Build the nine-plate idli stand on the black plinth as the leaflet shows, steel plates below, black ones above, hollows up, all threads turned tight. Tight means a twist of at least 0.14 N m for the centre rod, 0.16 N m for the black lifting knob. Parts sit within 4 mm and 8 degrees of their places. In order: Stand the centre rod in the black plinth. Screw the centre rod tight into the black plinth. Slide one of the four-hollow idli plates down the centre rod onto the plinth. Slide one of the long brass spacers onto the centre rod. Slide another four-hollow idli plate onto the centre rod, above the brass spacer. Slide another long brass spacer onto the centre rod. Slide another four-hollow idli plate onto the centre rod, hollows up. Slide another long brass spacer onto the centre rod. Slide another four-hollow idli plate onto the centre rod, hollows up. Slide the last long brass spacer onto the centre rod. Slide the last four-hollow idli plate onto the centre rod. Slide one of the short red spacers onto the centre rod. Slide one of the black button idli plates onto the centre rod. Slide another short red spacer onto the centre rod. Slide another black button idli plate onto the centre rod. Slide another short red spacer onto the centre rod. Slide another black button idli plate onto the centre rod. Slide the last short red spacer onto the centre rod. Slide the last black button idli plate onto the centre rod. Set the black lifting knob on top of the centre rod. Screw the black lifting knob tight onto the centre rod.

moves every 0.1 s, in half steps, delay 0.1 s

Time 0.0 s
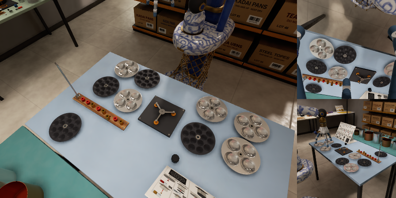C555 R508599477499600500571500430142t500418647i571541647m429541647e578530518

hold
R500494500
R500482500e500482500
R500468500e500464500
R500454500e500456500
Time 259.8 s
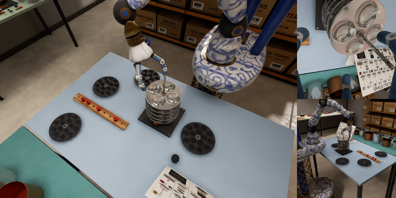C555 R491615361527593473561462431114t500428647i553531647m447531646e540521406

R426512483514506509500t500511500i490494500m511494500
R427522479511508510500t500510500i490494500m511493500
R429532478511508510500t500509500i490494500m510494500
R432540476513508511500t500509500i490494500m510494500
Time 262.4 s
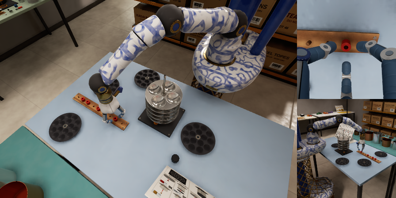C555 R449668346500600500551500414038t500473647i523513647m476514646e512567379

R497526501t500505500i495497500m504498500
R500524500t500505500i495497500m504498500
R500516500t500505500i495497500m504498500
Rt500505500i495497500m504498500
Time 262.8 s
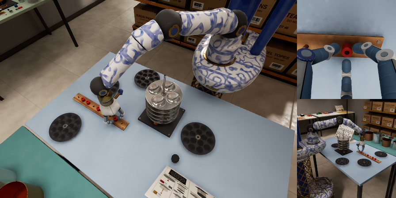C555 R449673346500600500551500414026t500479647i517510647m481511647e512571379

Rt500505500i495497500m504497500
Rt500505500i499499499m504497500
Rt500500499m504497500
R500498500t500503498i494496497m503498498
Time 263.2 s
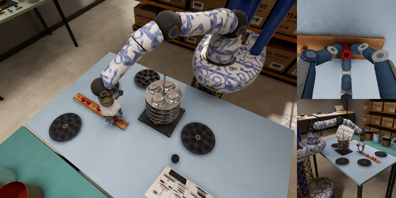C555 R449674346500600500551500414017t500484647i514508648m485509647e511572378

R500492500t500507497i489494496m507496496
R500480500t500508497i489494496
R502462501m507496496
R508440501i491494495
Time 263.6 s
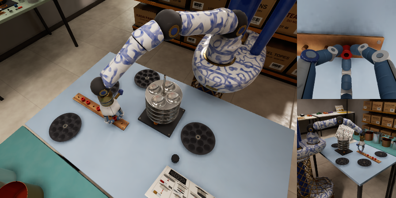C555 R449671346500600500551500414015t500485647i513508647m485508647e512568379

R515420501500498500500
R525404502500496500500m508496496
R535396504501494498500t500508496i490493494m509495495
R544394502501492498500t500509496i489492494m510495495
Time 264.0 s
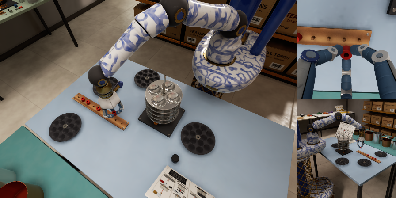C555 R452656346499600500552500414015t500484647i513508647m485508646e516557380

R549398504501490498500m511495495
R556400505501490498500
R558402503501492498500i489492493
R563404503501492498500m510494495
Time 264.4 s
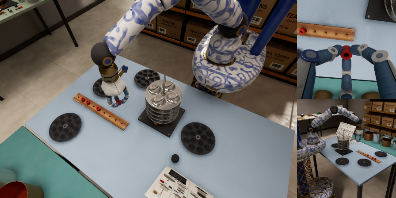C555 R462635347499600499557500418015t500485647i513508647m486508646e526539385

R566408506501490496500
R569410507501490496500
R572414506501490498500
R578418506501492498500
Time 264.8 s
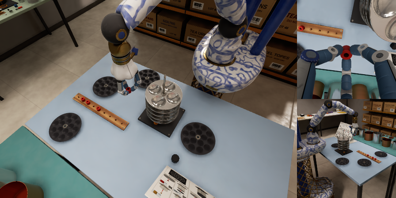C555 R476615348499600500563500422015t500485647i513508647m486508646e540524390

R583422506501492498500
R589434506501492496500
R593450507501494496500
R585474506501496498500
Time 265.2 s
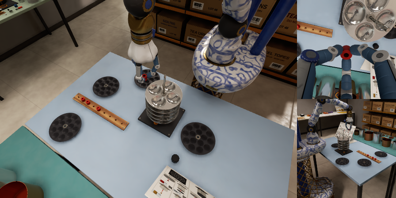C555 R493599349499600500567500426015t500485647i513508647m486508646e556514397

R570496505
R544510502
R521516501
hold
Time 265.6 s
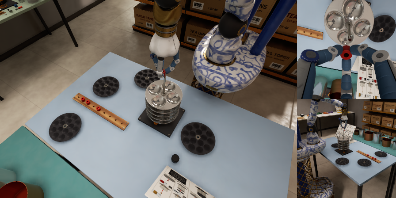C555 R508597351499600500569500427015t500485647i513508647m486508646e567510401

R502502501501500498500
hold
R500500500
hold
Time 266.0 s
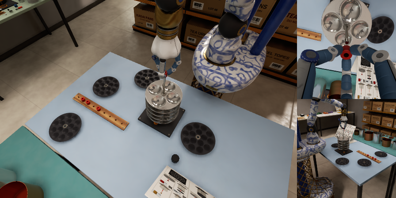C555 R509598351500600500569500427015t500485647i513508647m486508646e567510401

R501502503i490491494
R504504508
R503504510
R503506510
R503508510
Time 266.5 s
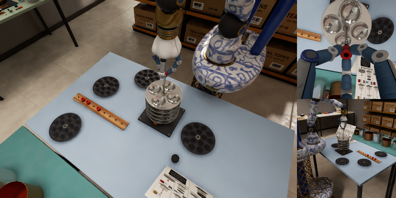C555 R510599352500600500569500427015t500484647i513507647m486508646e568510402

R502508507
R501510503
R500498500
hold
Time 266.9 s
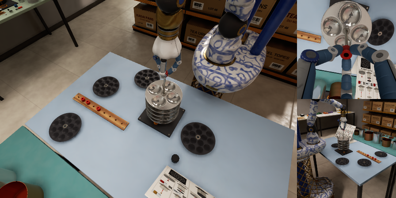C555 R510601353500600500568500427015t500484647i513507647m486508646e568510402

hold
hold
hold
R500500500
hold
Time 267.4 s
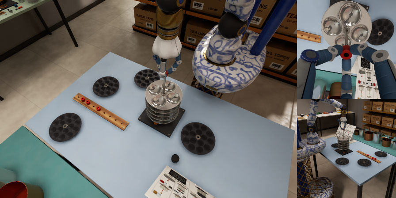C555 R510600353500600500569500427015t500484647i513507647m486508646e568510402

R501500503
R502500505
R501502504
R499508502
R500512500
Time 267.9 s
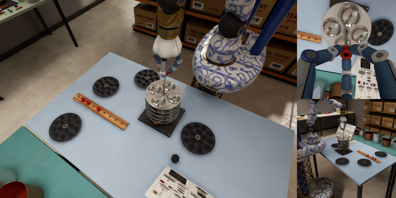C555 R510600354500600500569500427015t500484647i513507647m486508646e569510403

hold
hold
hold
R500512500
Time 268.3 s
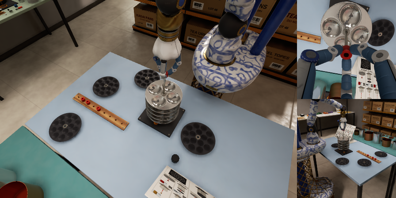C555 R510601354500600500569500427015t500484647i513507647m486508646e568510402

R500528500
R498550499
R498568499
R500576500t500510495i489493494m509494495
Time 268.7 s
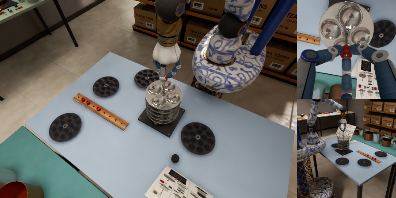C555 R510607354500600500569500427015t500484647i513507647m486508646e566510401

R500572500
R500560500
R500546500
R500528500
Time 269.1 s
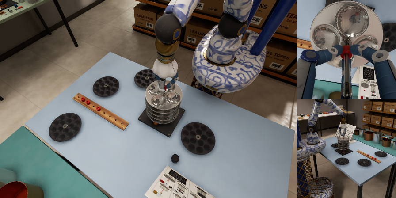C555 R510624353501600500569500427015t500485646i513507647m486508646e558514396

R500514500
hold
hold
hold
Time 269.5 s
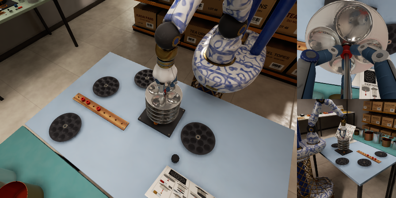C555 R510627353500600500569500427015t500485646i513507647m486508646e557514396

Rt500506497i493494496m506496497
Rt500491503i509503503m491505504
Rt500462507i530517507m473515508
Rt500445503i549529502m457525504
Rt500454499i548529496m454527497
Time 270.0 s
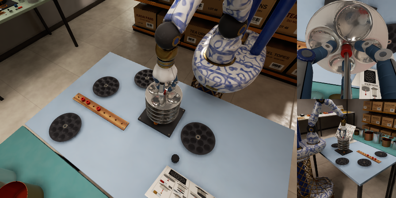C555 R510627353500600500569500427056t500461653i530516653m470517653e557514396

Rt500470494i532519493m467520493
Rt500484495
Rt500492497
Rt500496498
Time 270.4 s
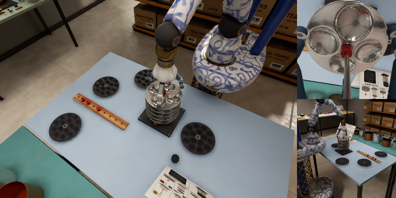C555 R510627353500600500569500427142t500419647i571540647m430541647e557514396

hold
R500498500t500508500i497498500m503498500
R500490500t500514500i492496500m508495500
R500476500i490495500m510494500
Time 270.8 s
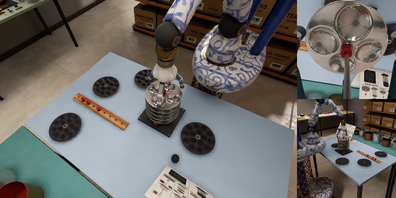C555 R510626353500600500569500427140t500423647i569539647m432540647e558514396

R500456500t500508499i491495499m509494499
R500434500t500505500i491495499m509494499
R499416504t500504500i491495499m510494499
R496416511t500504500i490494500m511494500
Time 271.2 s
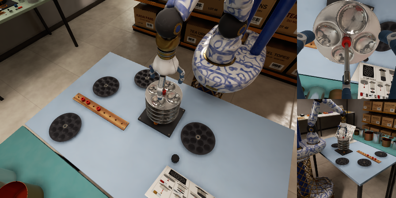C555 R510615353500600500569500427113t500435646i556533647m445532646e562512398

R489436532500504500500t500506500i489494500m512494500
R482468553500508500500t500507500i489493500m512494500
R477508572501516498500t500508500i489494500m511494498
R474540582501524498500t500508500i490494495m510494493
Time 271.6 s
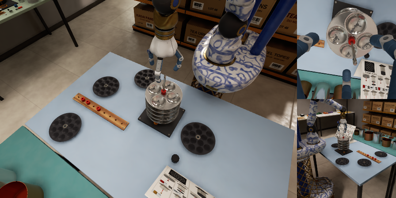C555 R507605362500600499565500424088t500442647i543525646m458524646e568509404

R472558586502528501500t500509500i490494491m510494489
R475566584502530501500t500509500i489494487m510494489
R477570583502530501500t500510496i494497493m504497494
R477572579500530500500t500511492i496498495m504498497
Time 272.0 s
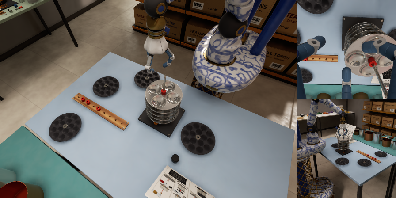C555 R501617380500600500548500412059t500453646i529517636m472517634e565510406

R477574577500530500500t500512489i497498498m502499499
R476576576502530501500t500511492i499499499m501499499
R479578573501530503500t500506500i496497498m504497498
R479580571501530503500t500497502i499499500m500499500
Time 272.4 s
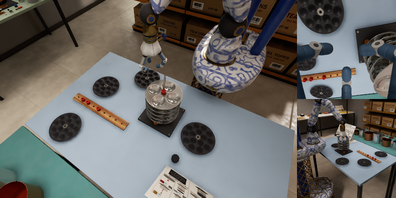C555 R496634396501600500528499404046t500468635i527516633m474515633e554513406

R480582569502530501500t500500497
R480584565502530501500t500501496m500501500
R481588559501526503500i497498498m503499498
R484590552501518503500t500502498i501500500m500501500
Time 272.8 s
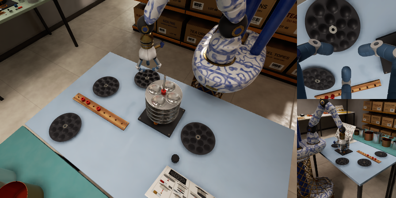C555 R492652411501600500506500400044t500468634i525515633m475514632e539521408

R487586538501510503500t500500499i501501500m498501501
R491574525t500501499m498501501
R496550511
R499528502
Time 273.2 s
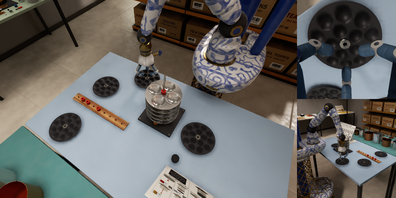C555 R489670418500600500499500400044t500469633i526515632m474515633e524534413

hold
R500502500500502500500
hold
hold
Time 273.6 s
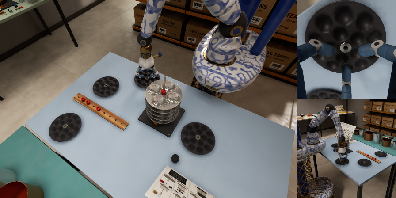C555 R489671418500600500499500400044t500470633i526515632m474515633e523535414

R498506499t500505500i497498500m503498500
R497514501t500506500i496498500m504497500
R497524501t500506500i496498500m504498500
R496530501t500504500i496498500m504498500
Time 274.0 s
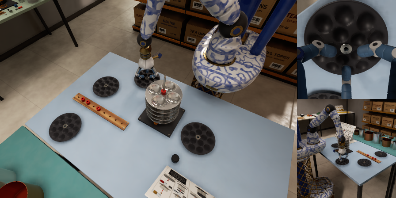C555 R489673419500600500499500400036t500475633i523514632m477513633e522536414

R496528501t500503500i496498500m504498500
R499522502t500502500i496497500m504498500
R502512501t500503500i496497500m504497500
R500506500t500503500i496497500m504497500
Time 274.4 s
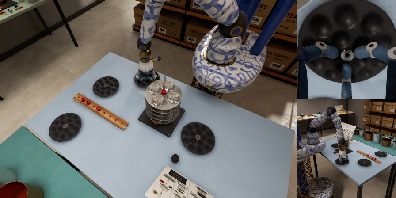C555 R489679419500600500499500400027t500478633i519511632m481511632e518540414

Rt500503500i496498500m504498500
Rt500503500i498499500m504498500
Rt500503500i500501500m504498500
Rt500504500m501499500
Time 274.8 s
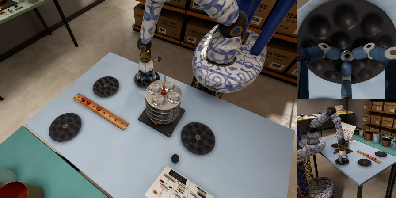C555 R489679419500600500499500400019t500482632i516509633m486508632e518541415

Rt500504500m499500500
Rt500499500i499499500m500499500
Rt500501499i496497498m504498498
Rt500501498i495496497m505497497
Rm505498498
Rt500502499
R500500500
R500494500
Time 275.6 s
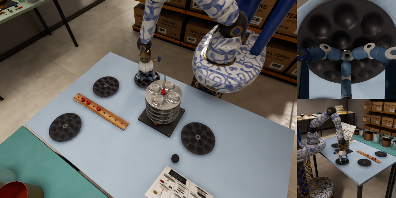C555 R488679419500600500499500400018t500484632i517509632m486507632e518541415

R500486500
R501466498
R501444496500498500500t500502499i496498498m504499498
R503420491500494500500
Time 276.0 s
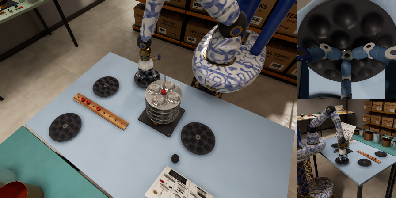C555 R489672418500600500499500400017t500484632i517509632m487507632e522536414

R505406485500490500500m504499497
R508398477500484500500t500503498i495498497m505498497
R509394469500478500500i494497497
R511394463499474497500
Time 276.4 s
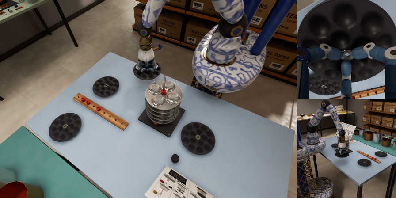C555 R490654415499600500508500400017t500484632i517509632m487507632e533525412

R512396460499472497500
R513398456501474498500
R515400452501474498500
R515404446499474497500
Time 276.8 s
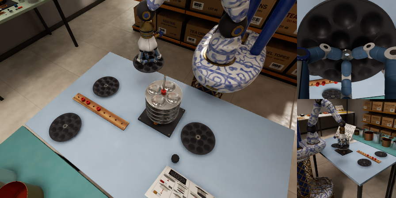C555 R493632406499600500527501404017t500484632i516509633m487507632e551515410

R516406442498474499500
R517408438500472500500
R521412433501472498500
R521418427499474497500
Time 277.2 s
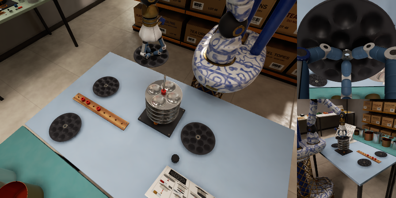C555 R497610392499600501547501412017t500484632i516509633m487507632e567509410

R524426419499474497500
R527438412499474497500
R528452406499474497500
R530476402498478499500
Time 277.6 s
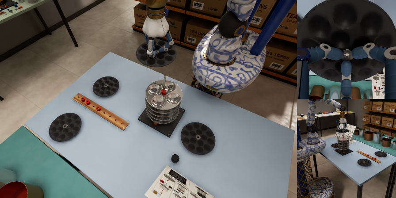C555 R502597376500600500561500421017t500484632i516509633m487507632e572508409

R530498402500484500500
R528518414500492500500
R521530433498496499500
R514530460
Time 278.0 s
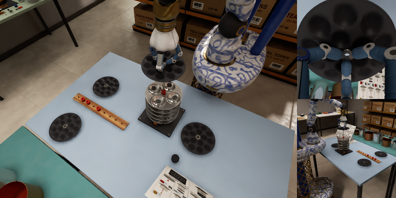C555 R509598357500600501569501427017t500484632i516509633m487507632e570509405

R507522481
R502512494
hold
hold
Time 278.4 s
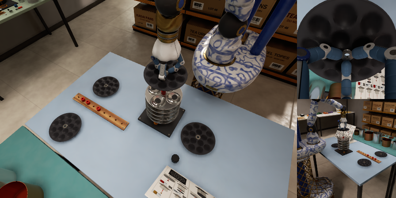C555 R510602353500600500569500428017t500484632i516509633m487507632e567510402

hold
R500500500
R500506500
R500510500
R497510501
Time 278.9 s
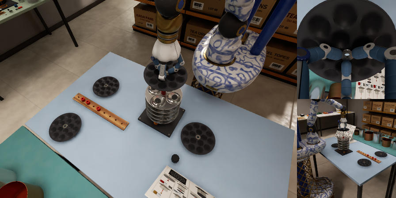C555 R510603353500600500569500428017t500484632i516509633m487507632e567510402

R499510502
R500508500
hold
hold
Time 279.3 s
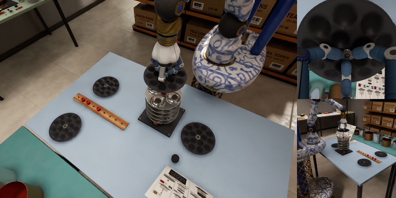C555 R510605353500600500569500428017t500484632i516509633m487507632e566510402

hold
R500508500
R500522500
R500540500
R501554503
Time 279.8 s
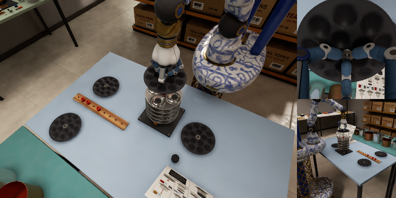C555 R510607353500600500569500428017t500484632i516509633m487507632e565511401

R501560503
R502560501
R502552501
R500542500
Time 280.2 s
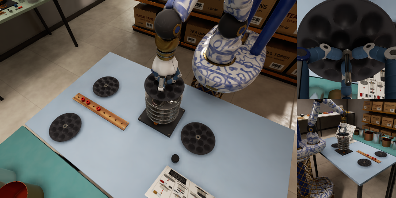C555 R510621353500600500569500428017t500484632i516509633m487507632e559513398

R500528500
R500514500
hold
R500500500
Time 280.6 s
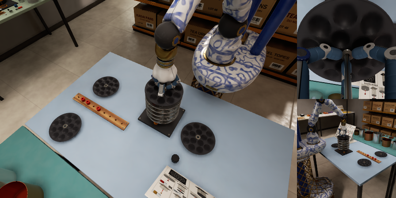C555 R510627353500600500569500428017t500484632i516509633m487507632e557514397

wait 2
Rt500501500i497498498m503499499
R500496500t500500499i499500500m501500500
R500488500t500499500i501501500m499501500
R500476500t500498500i502501500m498501500
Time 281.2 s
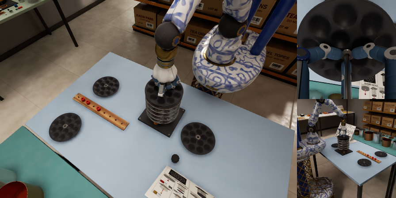C555 R510626353500600500569500428017t500483632i516509633m487507633e557514397

R501456503t500494501i505503500m493504500
R499436502t500489500i509505500m489506500
R500416500t500490500m490506500
R499402497500502500500t500493500
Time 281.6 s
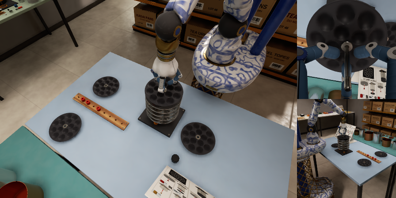C555 R510617353500600500569500428029t500477633i521512633m481511632e561512399

R495400496500508500500
R485412495501514498500
R470452488503522499500
R459500484503528499500
